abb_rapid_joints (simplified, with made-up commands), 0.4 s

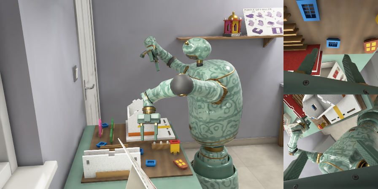R joints 123 79 -70 114 -66 110 -138, 345 -252 1189, -8 74 -66, -42 -63 -65, 110. L joints 131 44 -128 123 122 -113 2, 447 310 918, 7 50 -86, -96 28 8, 56. Torso joints 238. Base. Camera 549 1469 1479, -6 -96 -28, -100 7 -3
T_ROB_R: MoveAbsJ [122.8,79.2,-69.6,114.1,-65.6,110.1,-138.0], v10, fine, tool0;
T_ROB_R: g_MoveTo 110.0;
T_ROB_L: MoveAbsJ [131.3,44.4,-128.4,123.3,121.7,-112.5,1.9], v10, fine, tool0;
T_ROB_L: g_MoveTo 55.8;
Set_torso [238.2];
Set_base [0.0,0.0,0.0];

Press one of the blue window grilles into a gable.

T_ROB_R: MoveAbsJ [122.8,79.3,-69.7,114.1,-65.6,110.0,-138.1], v10, fine, tool0;
T_ROB_L: MoveAbsJ [119.0,52.2,-125.9,122.1,109.3,-116.7,9.9], v200, fine, tool0;
